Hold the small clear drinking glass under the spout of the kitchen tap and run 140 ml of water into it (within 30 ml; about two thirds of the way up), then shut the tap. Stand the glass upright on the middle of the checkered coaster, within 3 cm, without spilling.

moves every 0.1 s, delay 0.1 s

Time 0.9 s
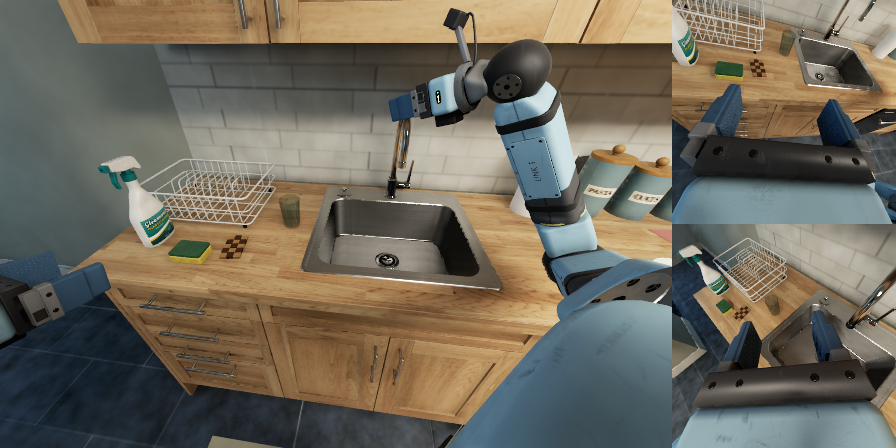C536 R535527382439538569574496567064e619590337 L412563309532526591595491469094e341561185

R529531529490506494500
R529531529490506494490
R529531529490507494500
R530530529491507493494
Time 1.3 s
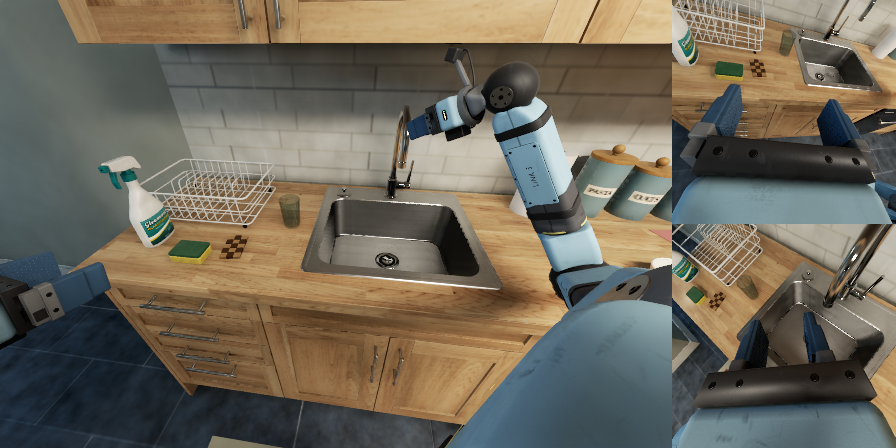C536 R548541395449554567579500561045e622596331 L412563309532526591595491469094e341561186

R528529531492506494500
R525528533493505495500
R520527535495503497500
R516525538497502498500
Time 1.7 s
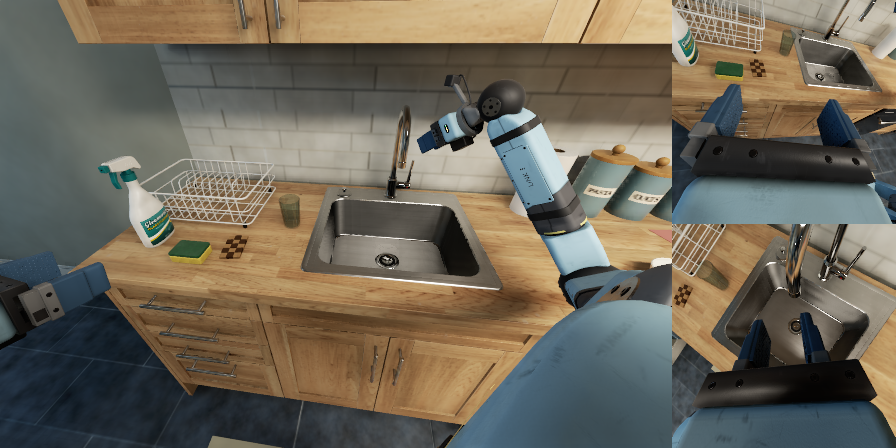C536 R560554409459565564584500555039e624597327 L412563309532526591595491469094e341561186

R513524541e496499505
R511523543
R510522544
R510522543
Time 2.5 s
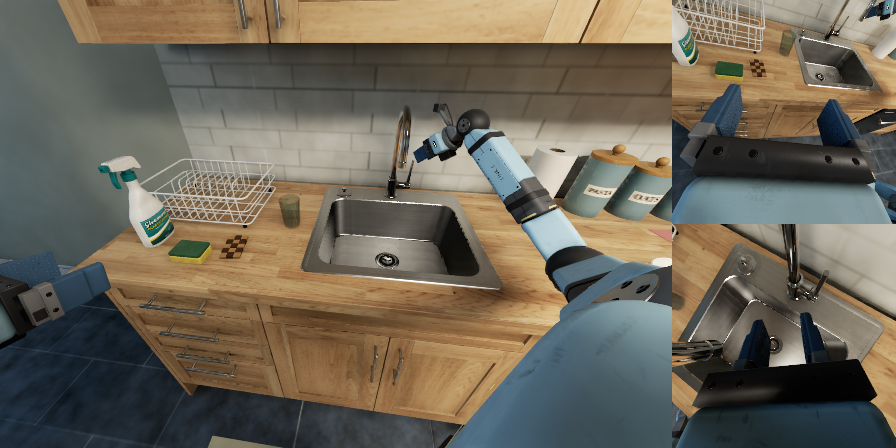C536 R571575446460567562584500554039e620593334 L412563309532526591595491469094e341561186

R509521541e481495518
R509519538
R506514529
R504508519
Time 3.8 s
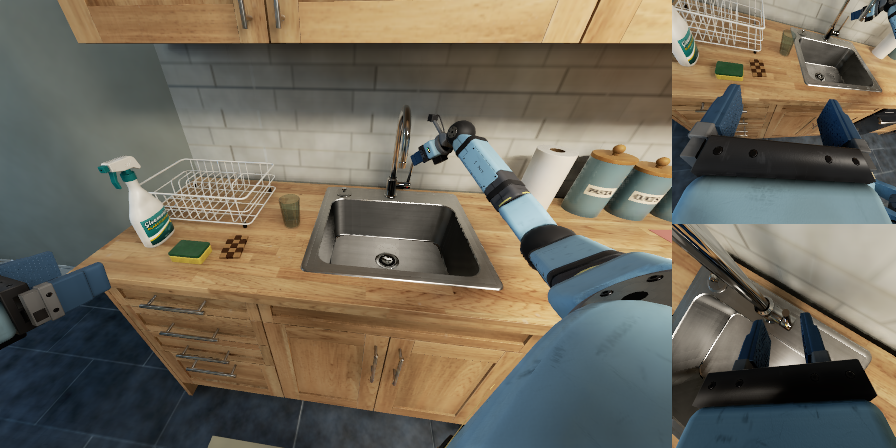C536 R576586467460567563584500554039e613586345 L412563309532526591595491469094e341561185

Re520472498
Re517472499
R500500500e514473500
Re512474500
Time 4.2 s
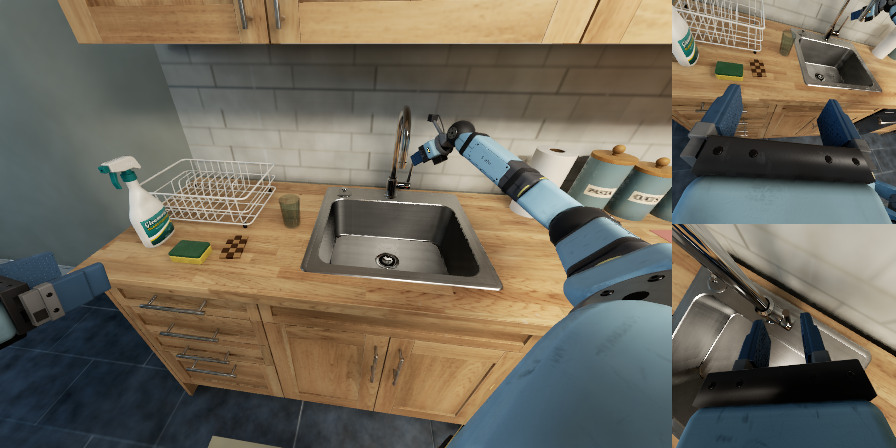C536 R576586467460567563585500553039e621574344 L412563309532526591595491469094e341561185

Re509476501
Re507479500
Re505481501
Re504483501
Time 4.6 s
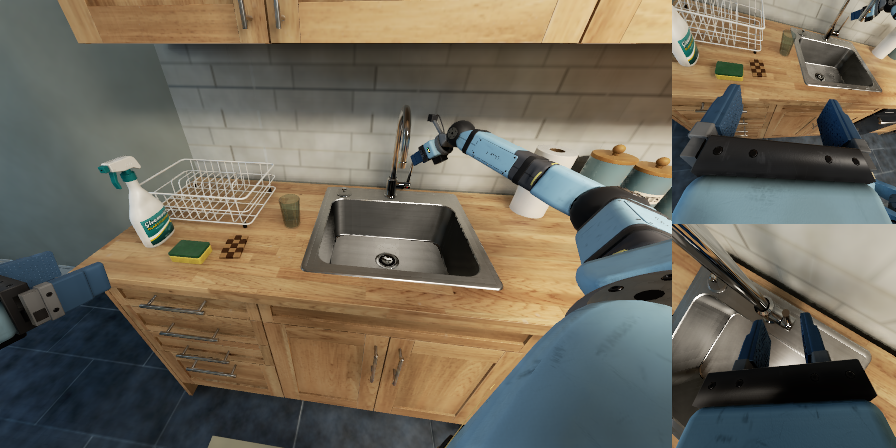C536 R576586467460567563585500553039e626563344 L412563309532526591595491469094e341561186

Re503482502
Re503484500
Re502488500
Re501490501
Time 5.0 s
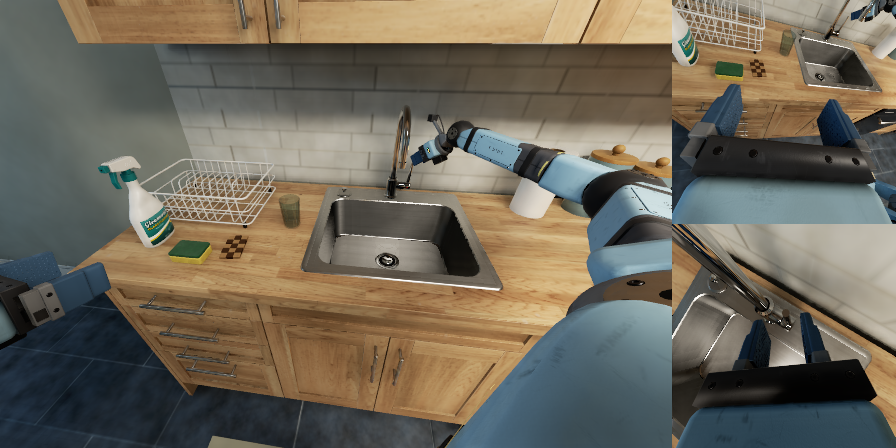C536 R576586467460567563585500553039e627556344 L412563309532526591595491469094e341561186

Re501489501
hold
Re501495499
hold
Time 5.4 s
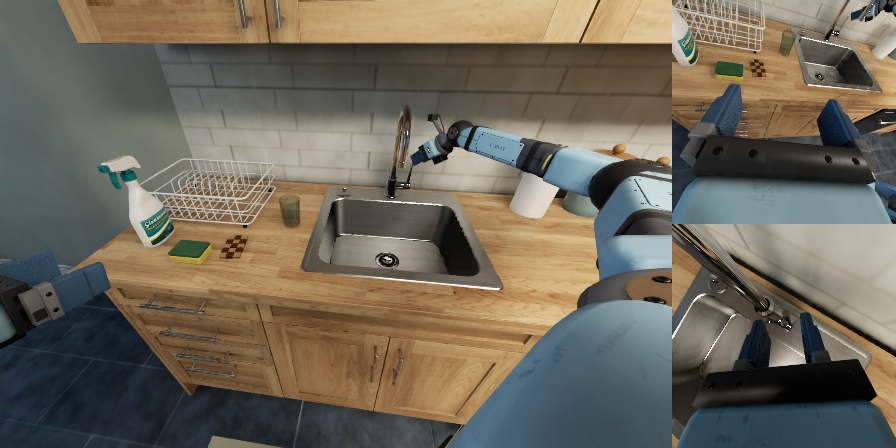C536 R576586467460567563585500553039e628552344 L412563309532526591595491469094e341561186

hold
hold
R499502502
R498505505
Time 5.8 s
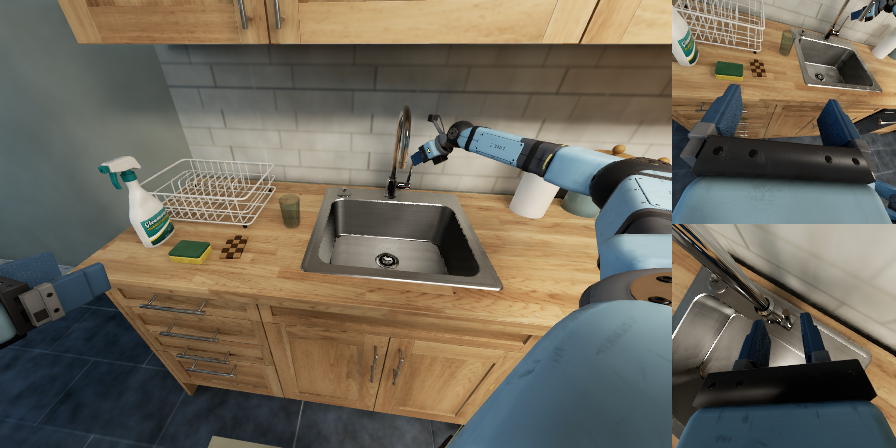C536 R576586467460567563584500553039e628551344 L412563309532526591595491469094e341561185

R496509509
R494513513
R492515514
R493514514
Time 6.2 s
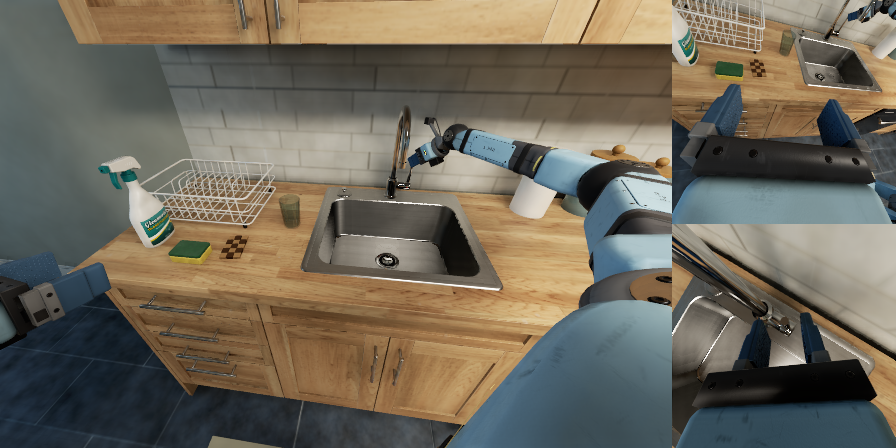C536 R574591472460567563584500554039e622555348 L412563309532526591595491469094e341561186

R495510511
R496506507
R498503503
hold
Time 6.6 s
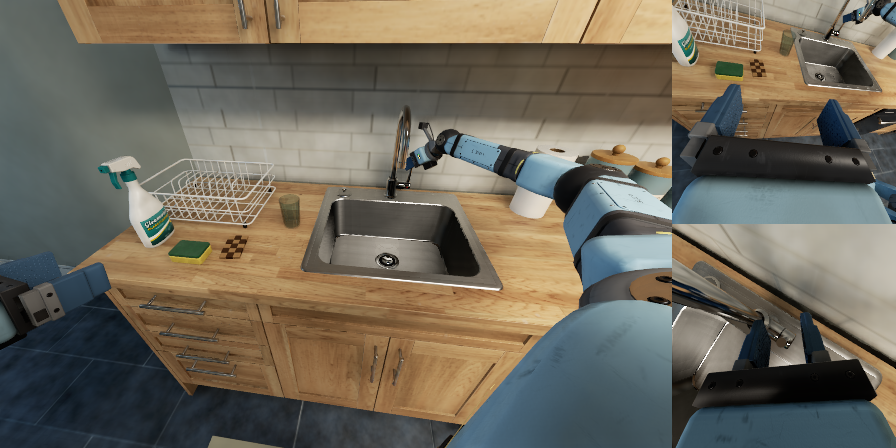C536 R572595476460567563584500554039e618557351 L412563309532526591595491469094e341561185

hold
R500500499500500500494
hold
hold
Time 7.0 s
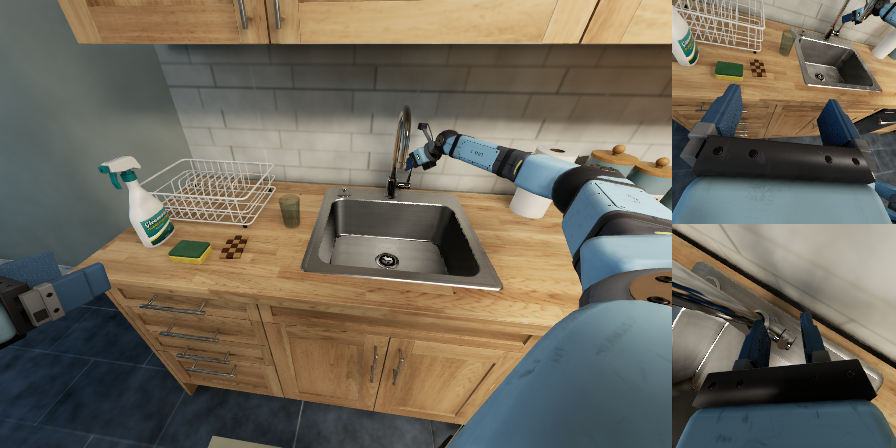C536 R571595476460567563584500554039e618557351 L412563309532526591595491469094e341561185

R500500500500500500494
hold
R500500500500500500494
hold
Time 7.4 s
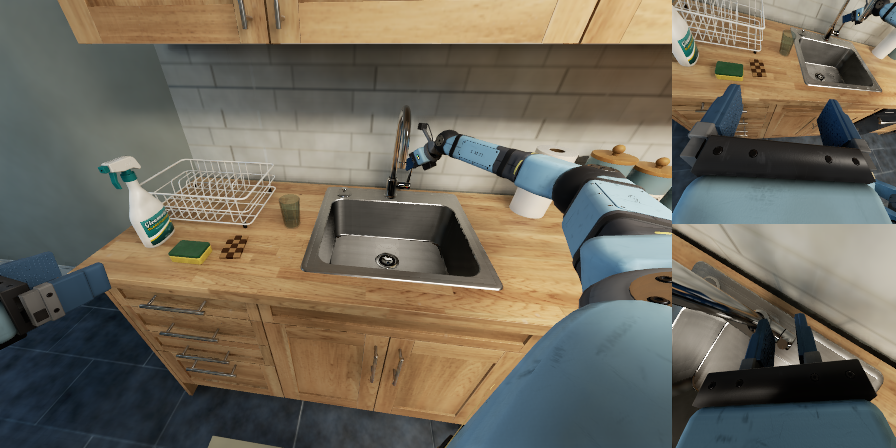C536 R571595476460567563584500554021e618557351 L412563309532526591595491469094e341561185

R500500500500500500494
hold
R500500500500500500494
hold
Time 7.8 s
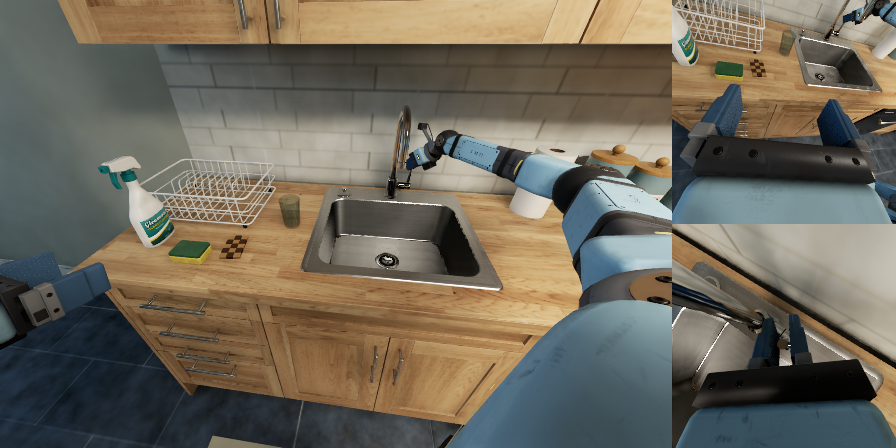C536 R571595476460567563584500554012e618557351 L412563309532526591595491469094e341561186

R502500501500500500496
hold
R502500501501500499496
hold
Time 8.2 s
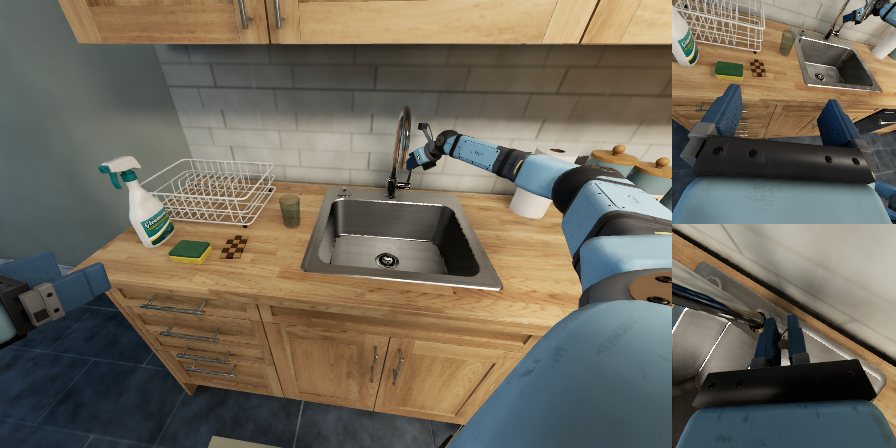C536 R571595476459567562584502554012e618557351 L412563309532526591595491469094e341561186

R501500499504500498500
R501500497507500497504
R501499494511501497500
R501500492513501496500
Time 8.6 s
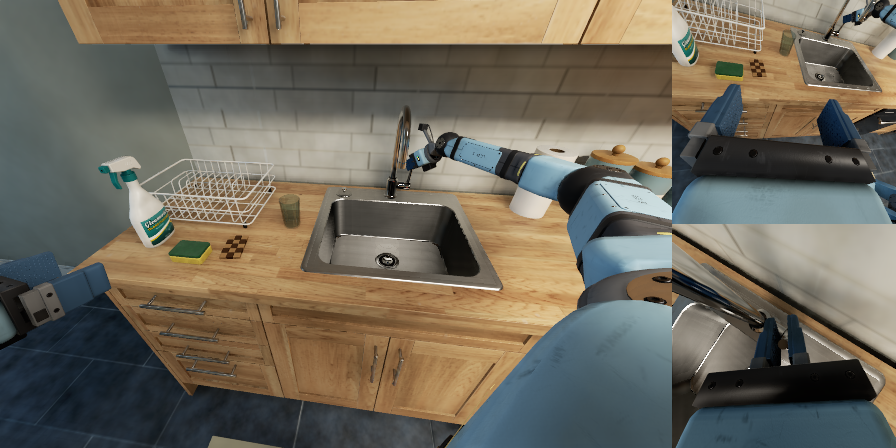C536 R571595475459563566584498554012e620557350 L412563309532526591595491469094e341561186

R501500493511500496500
R501500495508499497500
hold
R501500499502500497500
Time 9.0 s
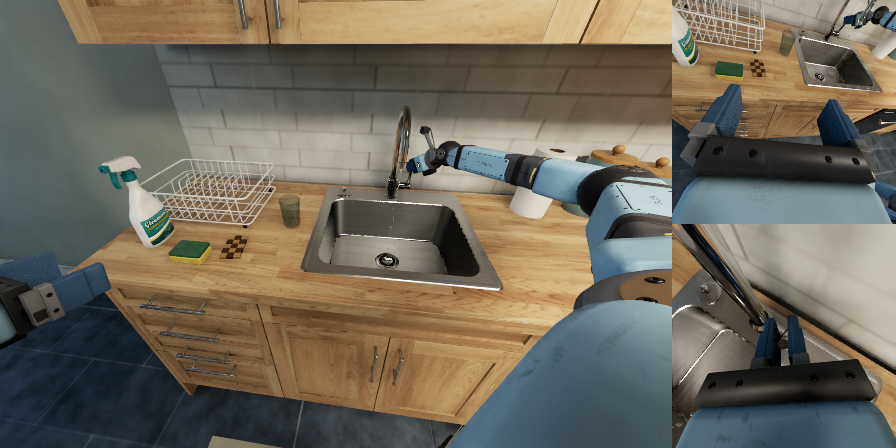C536 R571595472460553575584489553012e625555345 L412563309532526591595491469094e341561185

hold
hold
hold
R502500500500500498524
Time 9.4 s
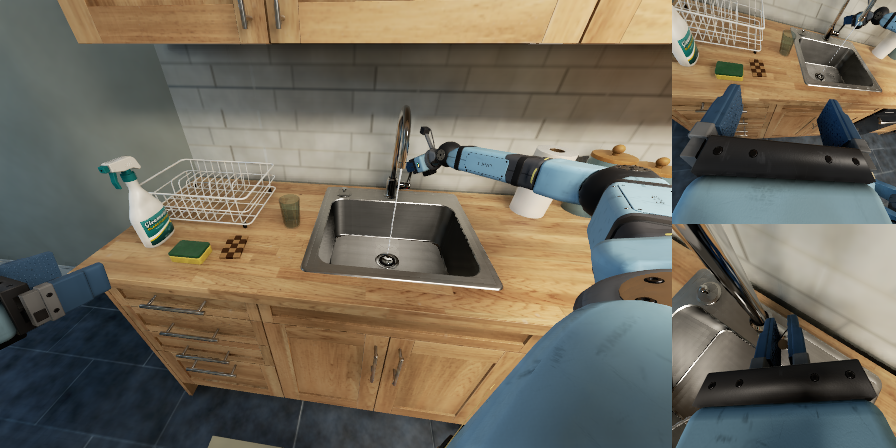C536 R570595472460553575584489553012e626555345 L412563309532526591595491469094e341561185

hold
hold
hold
R500500500
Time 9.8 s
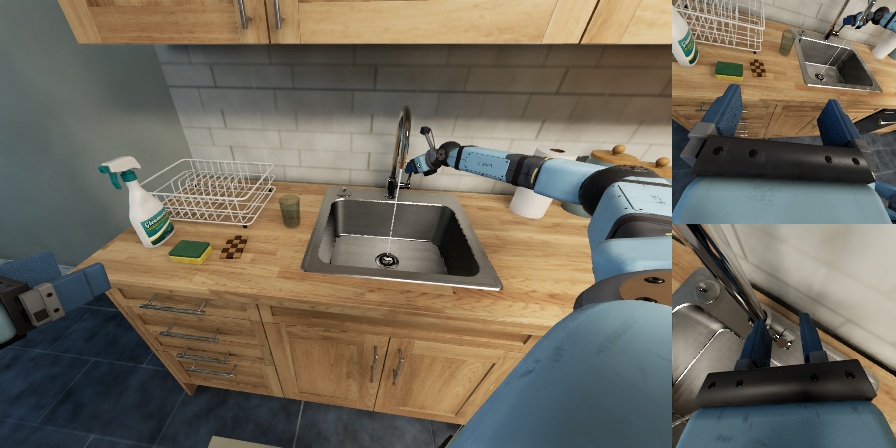C536 R571595472461554575584488553036e626555345 L412563309532526591595491469094e341561186

R502496495
R505492489
R507488477500499500500
R506486466500498501500
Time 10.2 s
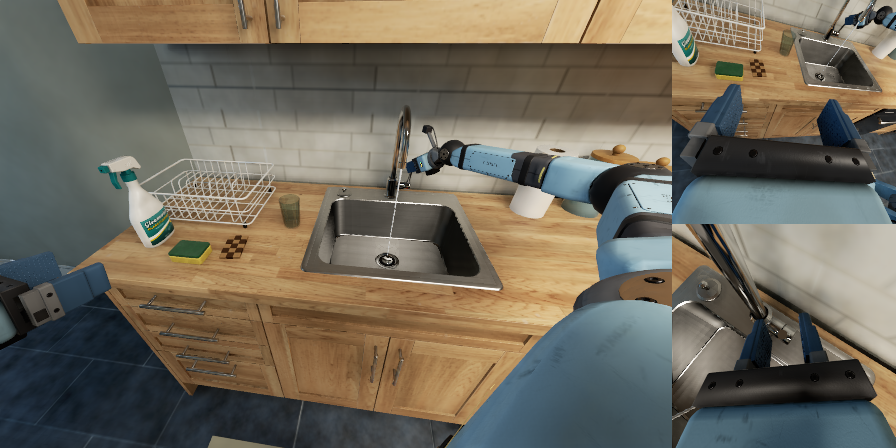C536 R572593468461554575584487553036e628553343 L412563309532526591595491469094e341561185

R500490457500495503500
R492496452499492505500
R486502449499490506500
R483504448499489506500
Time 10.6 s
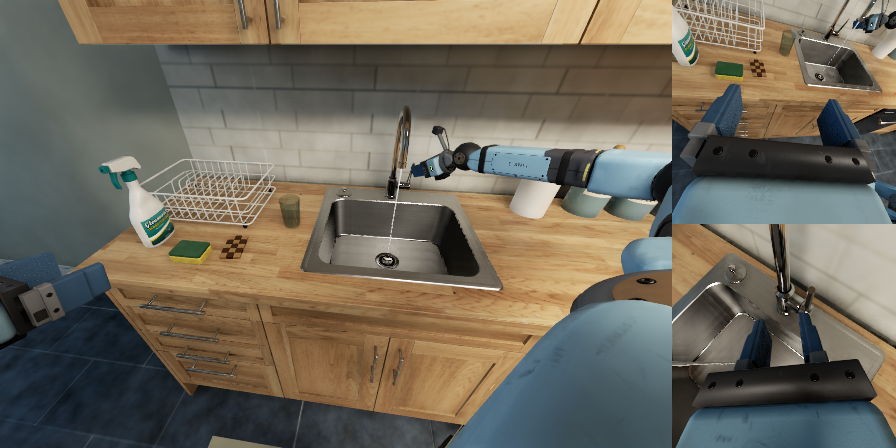C536 R571589449452551571580491560036e639544332 L412563309532526591595491469094e341561186

R481505448499489506500e517487477
R479505450500489507513
R473504454501489507500
R466504458501489506529
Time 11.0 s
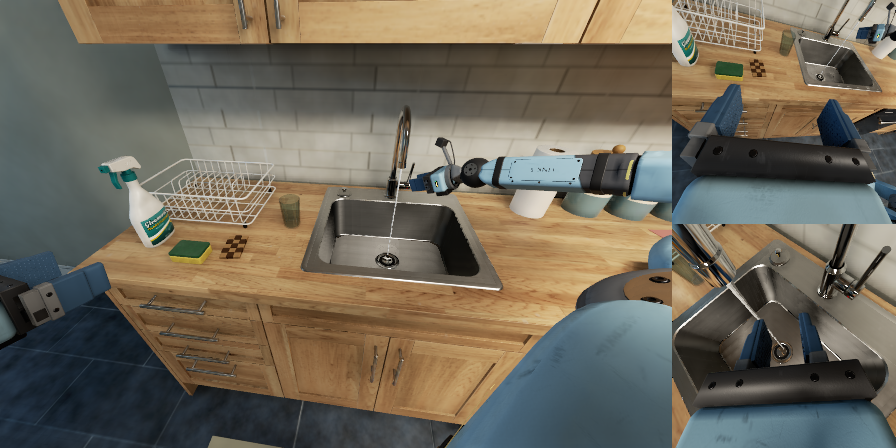C536 R562591427437546562570498572039e647538322 L412563310532526591595491469094e341561186

R459504463502488506500
R455504468503488505510
R453503478503488504500
R452503488502488502505
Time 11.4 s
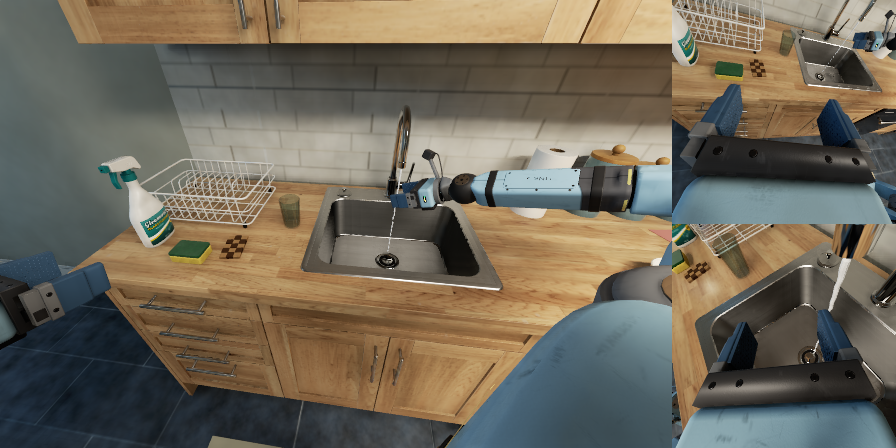C536 R544593411424538552556500583075e648541320 L412563309532526591595491469094e340561186

R451503500501488500500
R450503508500488499503
R449503513499488498500
R449503515499488497503
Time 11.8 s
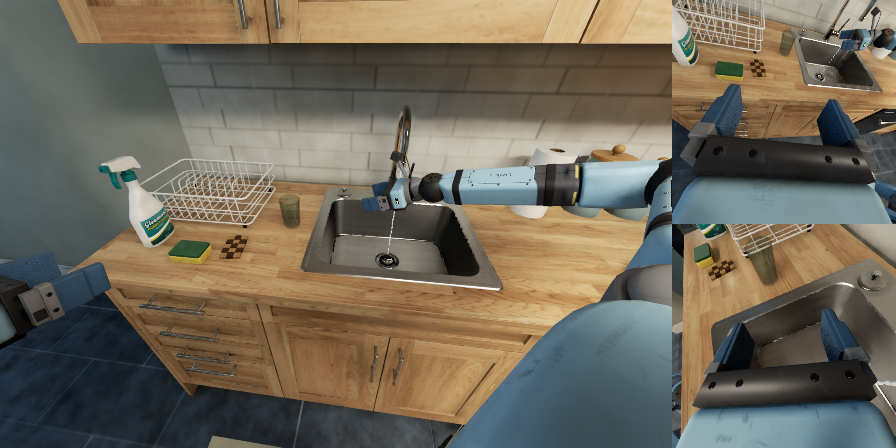C536 R519594413415538535538499592083e634546338 L412563309532526591595491469094e341561186

R449503515499489497500e459500538
R449503515499489497504e455500535
R450501515500489497500e454503532
R451504514499489497500e451504530
